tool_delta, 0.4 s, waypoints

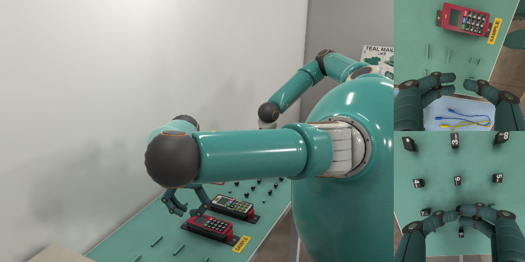R 231 740 1349, -1 100 -1, -85 0 53, 2, tips 0 -11 130, 12 10 131, -12 6 131. L -38 614 911, 1 100 0, 92 -1 -38, 12, tips 0 15 130, 12 -14 130, -12 -14 130. Base. Camera 1555, -1 39 92, 100 2 0

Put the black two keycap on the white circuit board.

R500500496500500500498t500502499i500499499m500502499 L501500500500500501499t500502500i500499500m500501500 B501500500
